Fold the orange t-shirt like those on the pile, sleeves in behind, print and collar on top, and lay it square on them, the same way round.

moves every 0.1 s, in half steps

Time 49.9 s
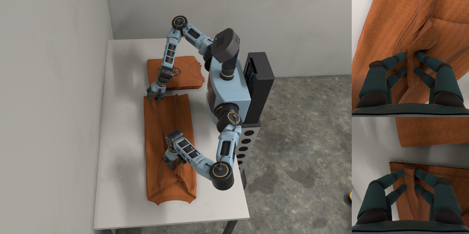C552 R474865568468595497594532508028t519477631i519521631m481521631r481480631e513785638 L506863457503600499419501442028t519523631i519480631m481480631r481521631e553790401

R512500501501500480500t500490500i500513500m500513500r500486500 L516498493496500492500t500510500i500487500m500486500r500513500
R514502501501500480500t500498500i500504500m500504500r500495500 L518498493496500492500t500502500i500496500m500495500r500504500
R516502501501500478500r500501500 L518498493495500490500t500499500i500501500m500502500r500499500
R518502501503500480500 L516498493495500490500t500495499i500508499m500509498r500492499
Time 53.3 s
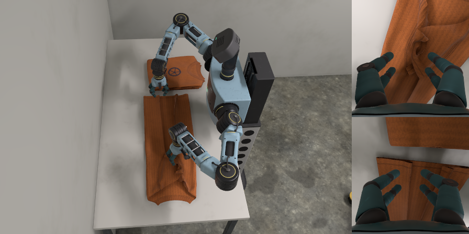C552 R482854569500600500598500519040t519472631i519528631m481528631r481472631e513781637 L511850457506600497409505458070t519544631i519457631m481457632r481543631e557790400

R498498502500496500500 L487500481502524500500
R498498504500494500500 L483500475502532502500
R496498504500492500500 L482500471502540502500
R496498504500490500500 L480500469502544502500
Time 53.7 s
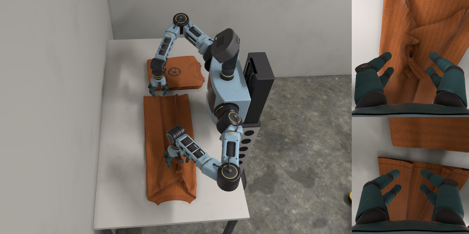C552 R481854570500600500597500523040t519472631i519528631m481528631r481472631e513781637 L508850452505600497403505476075t519546631i519455631m481455631r481545631e559790400

R494498504500490500500 L478502467504546500500
R494498504500488500500 L478504467504548500500
R492498504500486500500 L480504469504548500500
R492498504500484502500 L482504471502548502500
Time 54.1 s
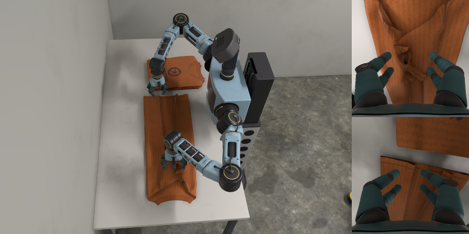C552 R480854570500600500596500529040t519472631i519528631m481528631r481472631e513781637 L505851447505600499400505500075t519546631i519455631m481455631r481545631e561791400

R490498505500484502500 L482504473502548502500
R490498505500482500500 L483504475502548502500
R488498507500482500500 L485506475504548500500
R488498507500480500500 L487506477504548500500
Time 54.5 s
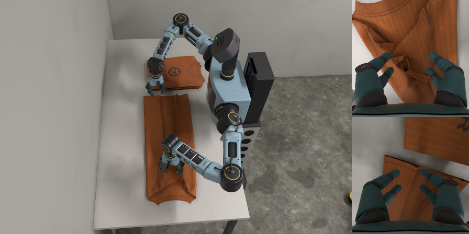C552 R478854571500600500592500540040t519472631i519528631m481528631r481472631e513781637 L502852442504600499405504532075t519546631i519455631m481455631r481545631e562792400

R486498507500480500500 L489506477504548500500
R486498507500478500500 L491506479504548502500
R486498507500478500500 L493508482502548502500
R486496507500478502500 L493512484502546500500
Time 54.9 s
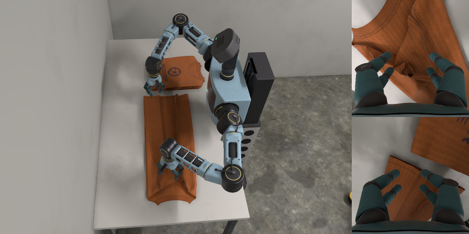C552 R475853572500600500586500551040t519472631i519528631m481528631r481472631e513781636 L500854439504600500418503557075t519546631i519455631m481455631r481545631e563792399

R486496507500478502500 L495518486502546500500
R486496507500478502500 L495524486502544500500
R486498507500478500500e496494496 L497528488502544500500
R486498507500478500500 L497530488502544500500
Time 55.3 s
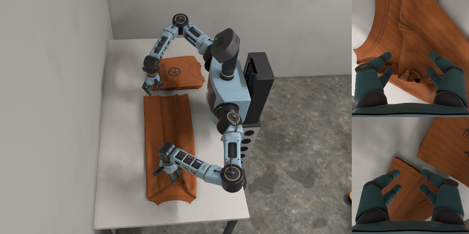C552 R472853573500600500579500562040t519472631i519528631m481528631r481472631e512781636 L499858436504600501435502576075t519546631i519455631m481455631r481545631e563793399

R486498507500478500500 L497528488502544500500
R486498507500478500500 L501524490502544498500
R488498507500478500500 L503516490502538498500
R488496507500478500500 L508510492502528496500
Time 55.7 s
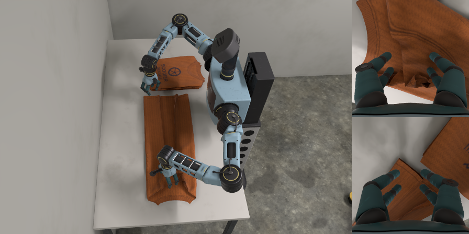C552 R470853574500600500570500571040t519472631i519528631m481528631r481472631e512781636 L498862434506600501456502590075t519546631i519455631m481455631r481545631e562793400

R486496507500480502500 L518506495500518494500
R486496507500478502500 L528504498500512492500
R486498507500478502500 L536504500500510492500
R485498509500478500500 L542502502502510492500
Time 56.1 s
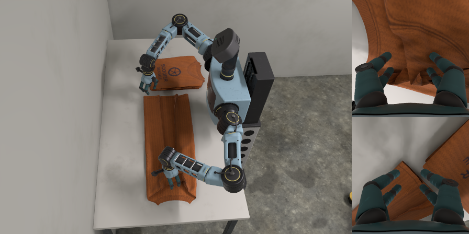C552 R467852575500600500560500580040t519472631i519528631m481528631r481472631e512781635 L503863434510600501463503593075t519546631i519455631m481455631r481545631e564793399

R485498509500478500500 L548502505502510492500
R488498507500478500500 L552500505502510492500
R488498507500480500500 L554502505501510490500
R488498505500480500500 L552502505501510490500e528512502
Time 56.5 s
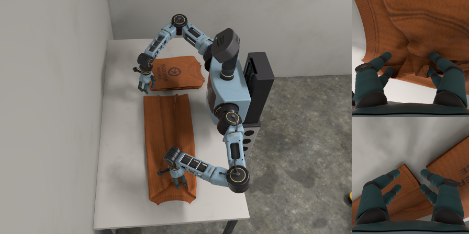C552 R465852576500600500551500586040t519472631i519528631m481528631r481472631e511781635 L510863435514599501468503595075t519546631i519455631m481455631r481545631e570794399

R488498507500480502500e494496494 L548502505501508490500e526514503
R488496505500482502500 L544500504503506490500
R490496505500484502500 L542498502503506490500
R490498505500486500500 L542500502503506488500
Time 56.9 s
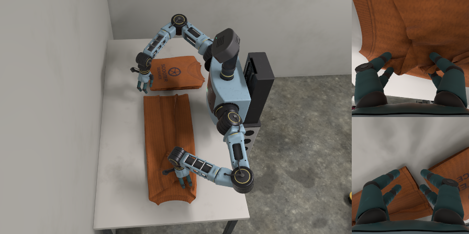C552 R462852577500600500541500591040t519472631i519528631m481528631r481472631e511781634 L519863435520598502473504596075t519546631i519455631m481455631r481546631e575797400

R492498506500486500500 L540500502503504488500
R492498506500488500500 L540500502501504488500
R494498504500488500500 L540500502501504490500
R496498504500490500500 L538500502501506490500
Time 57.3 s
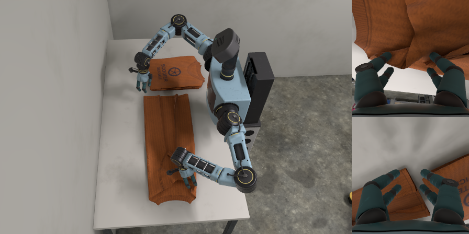C552 R460852578500600500534500594040t519472631i519528631m481528631r481472631e510781634 L525863436526597502476504597075t519546631i519455631m481455631r481546631e578797400

R498498504500492500500 L534500502502504492500
R498498502 L530500502502504492500
R498500502500496502500 L524500501
L516500501500502496500
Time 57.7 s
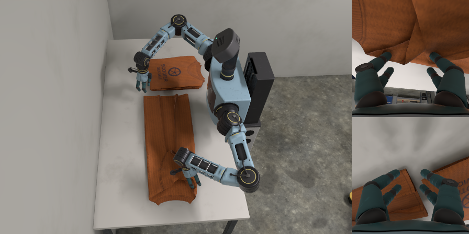C552 R460851578500600500531500595040t519472631i519528631m481528631r481472631e510781634 L530864436530595503478504598075t519546631i519455631m481455631r481546631e581798401

L510498501
R502498502500498500500
hold
R502498500 L502500500
hold
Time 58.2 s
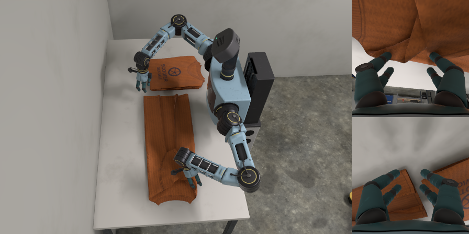C552 R459851578500600500530500596040t519472631i519528631m481528631r481472631e510781634 L531863436530595503479504598075t519546631i519455631m481455631r481546631e582798401

R502500500
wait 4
L500494500t500492500i500508500m500507500r500492500
L500488500t500488500i500512500m500511500r500489500
L498476502500500502500m500511500r500489500
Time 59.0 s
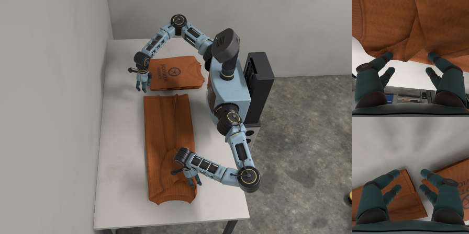C552 R459852578500600500530500596040t519472631i519528631m481528631r481472631e510781634 L531863436530595503479504598064t519540631i519460631m481459632r481541631e582798401

L498466504t500488500i500512500m500511500r500488500
L494458506500500504500t500495500i500505500m500505500r500495500
L489454509500502506500t500495500i500505500m500505500r500495500
L483454519499504510500t500495499i500508499m500508499r500492499
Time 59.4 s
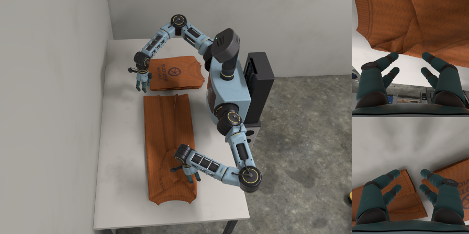C552 R460852578500600500530500596040t519472631i519528631m481528631r481472631e510781634 L529857437528596502479504598045t519530631i519469631m481468632r481532631e582798401

L474458533501508512500t500485496i500523494m500523494r500477494
L463462552501510514500t500495499i500507499m500507499r500493499
L454466570501510514500t500503501i500496501m500497501r500503501
L447470587501510516500m500490502
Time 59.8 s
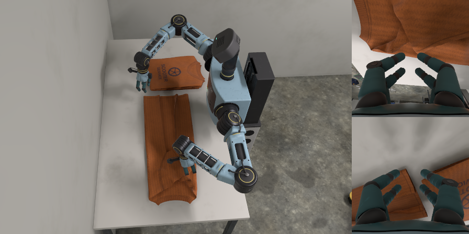C552 R460851578500600500530500596040t519472631i519528631m481528631r481472631e510781634 L523850444521598501483502599026t519523630i519480630m481479630r481520630e575796400

L446472599501512516500
L450476605503512516500e379450513
L454482610503512516500r500502500e379444521
L462488608503512514500
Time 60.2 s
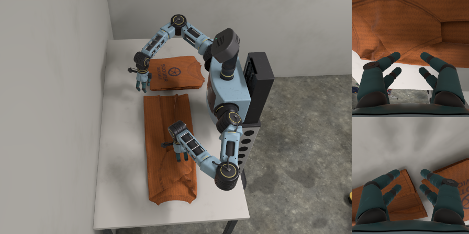C552 R459852578500600500530500596040t519472631i519528631m481528631r481472631e510781634 L514846460512599500490501599039t519528631i519472631m481472631r481527631e554788401

L470492606503512512500
L478494611504514508500
L484494613504514506500
L487496617504514506500
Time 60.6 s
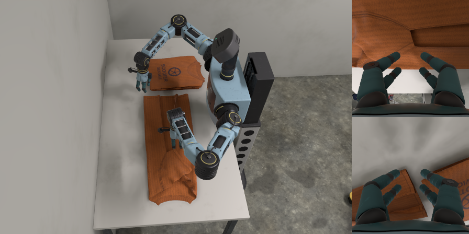C552 R459852578500600500530500596040t519472631i519528631m481528631r481472631e510781634 L508845478507600499498501600039t519528631i519472631m481472631r481528631e534779409

L493496622504514506500e395464590
L497498624504514506500e402468601
L499496624504514506500e412472607
L499498622504514506500
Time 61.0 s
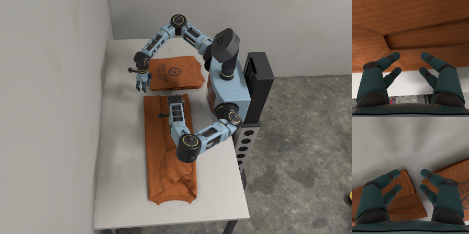C552 R459852578500600500530500596040t519472631i519528631m481528631r481472631e510781634 L507844499504600499506501600039t519528631i519472631m481472631r481528631e517774425

L499498620504514506500
L501500618504512506500
L503502616504512504500
L507504617502512502500
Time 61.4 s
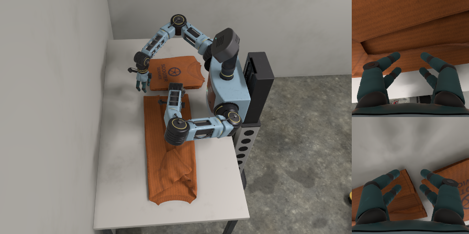C552 R459852578500600500530500596040t519472631i519528631m481528631r481472631e510781634 L506844519501600499514501599039t519528631i519472631m481472631r481528631e506772445

L509506617502514502500
L513510617502514502500
L516512615504514502500e488512611
L520514615504512500500e496514612
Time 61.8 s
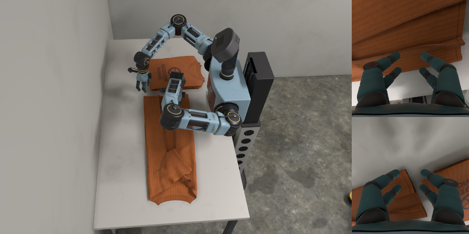C552 R459852578500600500530500596040t519472631i519528631m481528631r481472631e510781634 L507845536500600499520501598039t519528631i519472631m481472631r481528631e501774465

L522514613504512500500
L522514603502510500500
L521514589502510502500
L516512565502508502500
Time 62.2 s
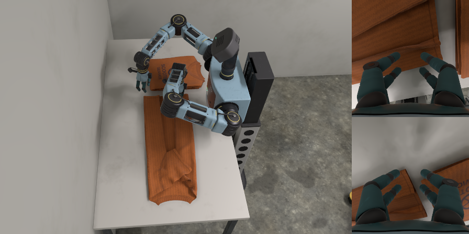C552 R459852578500600500530500596040t519472631i519528631m481528631r481472631e510781634 L510848556501600499528501596039t519528631i519472631m481472631r481528631e502776483

L512508543
L507504522
hold
hold
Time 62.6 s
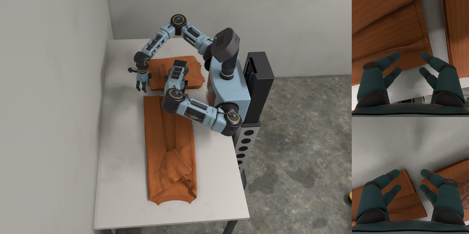C552 R459852578500600500530500596040t519472631i519528631m481528631r481472631e510781634 L511849562500600499530501595039t519528631i519472631m481472631r481528631e503778488

L502500500502500500500
hold
hold
B498498504
B492491516
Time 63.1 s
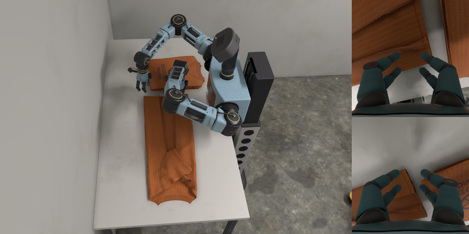C552 R459852578500600500529500596040t519472631i519528631m481528631r481472631e510781634 L511849562500600500529500596039t519528631i519472631m481472631r481528631e503778488

L502498498 B485480533
B478470549
B472463560
B469459567
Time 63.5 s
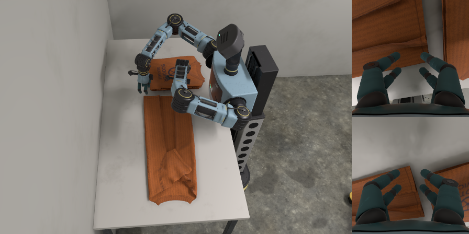C552 R461852574500600500517500599040t519472631i519528631m481528631r481472631e504781636 L515849565500600500517500599039t519528631i519472631m481472631r481528631e516778491

B469458570
B471460568
B474464559
B479472546
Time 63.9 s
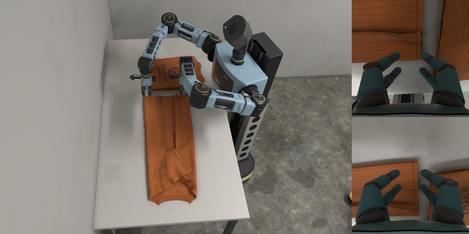C552 R465852569500600500498500600040t519472631i519528631m481528631r481472631e495781637 L519849570500600500498500600039t519528631i519472631m481472631r481528631e535778497

B486482531
B493492514
hold
hold
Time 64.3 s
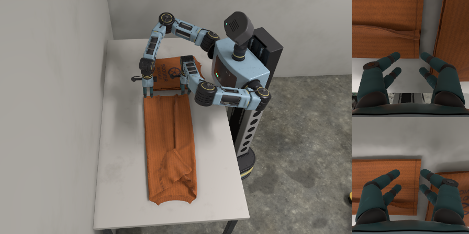C552 R466852567500600500492500600040t519472631i519528631m481528631r481472631e492781637 L521849572500600500492500600039t519528631i519472631m481472631r481528631e540778499

hold
hold
R504500502 L504502502
R502504500 L502506498
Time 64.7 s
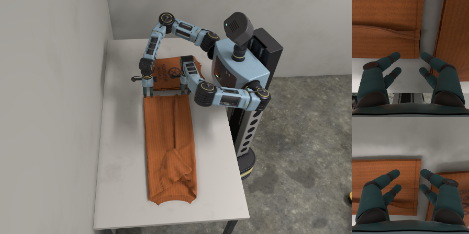C552 R466852567500600500492500600040t519472631i519528631m481528631r481472631e493781638 L521849572500600500492500600039t519528631i519472631m481472631r481528631e540778500

R502512496 L502514496
R502518496 L502522496
R502526498 L502530498
R502532498 L502538498
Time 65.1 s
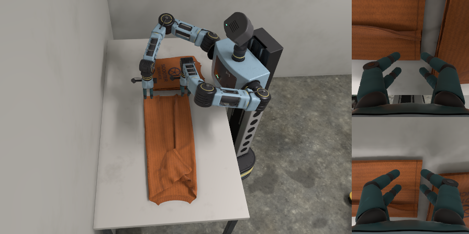C552 R466855567500600500492500600040t519472631i519528631m481528631r481472631e492782637 L520852571500600500492500600039t519528631i519472631m481472631r481528631e540779500

R502540498 L500546498
R504544498 L500552498
R502544496 L500552496
R502542498 L502548498
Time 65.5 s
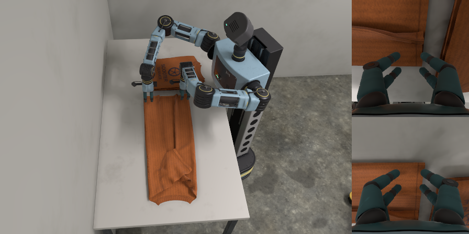C552 R466862567500600500492500600040t519472631i519528631m481528631r481472631e491784636 L520861571500600500492500600039t519528631i519472631m481472631r481528631e539783501

R502534498 L502540496
R504528498 L502532498
R502518498 L502522498
R502512498 L502514498
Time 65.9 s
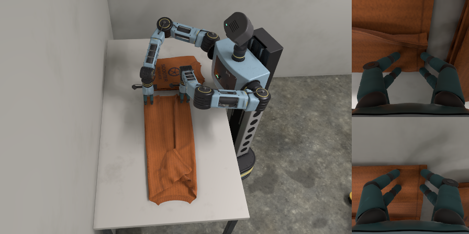C552 R466867566500600500492500600040t519472631i519528631m481528631r481472631e491786634 L520867571500600500492500600039t519528631i519472631m481472631r481528631e539786502

L502508498
Rt500500501
hold
Rm500499501r500500501
Lt500501500
Rr500499501 Li500499500
R502506498t500505500i500496500m500495500r500505500 Lt500495500i500505500m500504501r500495500
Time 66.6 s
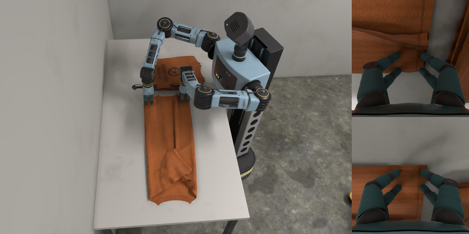C552 R466867566499600500492500600040t518472631i519528631m481528631r481473631e491786634 L520867571500600500492500600040t519528631i519472631m481472631r481528631e539786501

R502506494 L502504494t500495500m500504500
R503506490t500506500m500494500r500506500 L503504490i500505500m500505500r500495500
R503506490t500506500i500496500m500495500r500505500 L503504488t500495500i500505500m500505500r500495500
R503506490t500505500i500496500m500495500r500505500 L503504488t500495500i500505500m500505500r500495500
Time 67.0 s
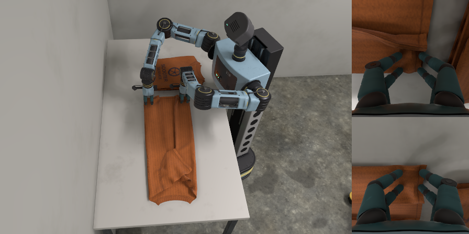C552 R467867565500600500492500600030t518478631i519525631m481524631r481478631e490786633 L520867570500600500492500600030t519523631i519477631m481477631r481523631e539786501

R503506490t500505500i500496500m500495500r500505500 L503504488i500505500m500505500r500495500
R503506490t500505500i500496500m500495500r500505500 L501504488t500496500i500505500m500505500r500495500
R503506490t500505500i500496500m500495500r500505500 L501504488t500496500i500505500m500504500r500495500
R503506490t500505500i500496500m500495500r500505500 L503504488t500496500i500504500m500504500r500495500
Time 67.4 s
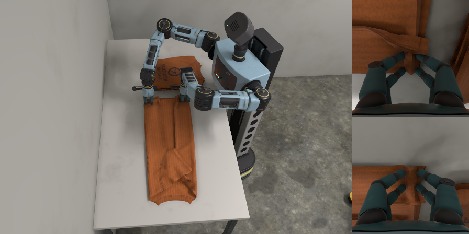C552 R467867564500600500492500600022t518484631i519522631m481520631r481482631e490787632 L520867569500600500492500600021t519519631i519482631m481482631r481519631e539786499

R502506492t500505500i500501501m500495500r500505500 L503504490t500496500i500504500m500504500r500495500
R502504494t500505500m500495500r500505500 L503504490t500496500i500504500m500504500r500495500
R502504494t500505500m500501500r500505500 Lt500496500i500504501m500503501r500495500
Rt500505500r500505500 Lt500495500m500503501r500495500
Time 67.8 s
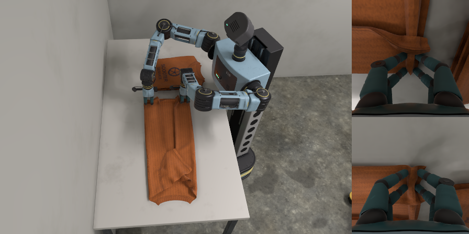C552 R467867562500600500492500600016t518490631i519522631m481517631r481487631e489787631 L520867567500600500492500600013t519516631i519487631m481487631r481513631e539785498

Rt500505500i500501500r500505500 Lt500499500i500504501m500504501r500495500
Rt500506500r500506500 Li500506500m500505500r500494500
R502506500t500506500r500506500 Lt500501500i500506500m500506500r500494500
Rt500506500r500506500 Li500507499m500506499r500493499
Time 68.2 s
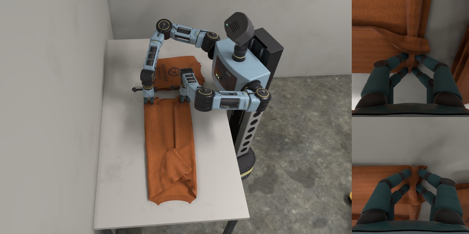C552 R467867562500600500492500600012t518495632i519524631m481520631r481491632e489787631 L520867567500600500492500600010t519515631i519490632m481490632r481510632e539785498

Rt500505499r500507499 Li500502499m500507499r500492499
Ri500499500r500507499 Lt500495498i500508497m500508497r500491496
Rt500506497i500492498m500492498r500509496 Lt500484493i500523487m500524487r500475486
Rt500516491i500475491m500476490r500524486 Lt500475487i500535475m500536474r500463473
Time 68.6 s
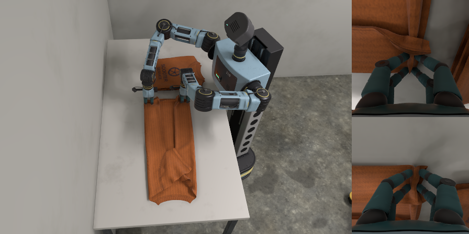C552 R467867562500600499492500600010t518498632i519524631m481521631r481494632e489787631 L521867567500600500492500600007t519515631i519491631m481490632r481509633e539785498

Rt500524484i500462480m500463479r500535473 Lt500473485i500538470m500540469r500459468
Rt500524482i500461477m500462476r500536470
Lt500475486i500537471r500460468
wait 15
R502500500 L502502496
R502496500 L502496496
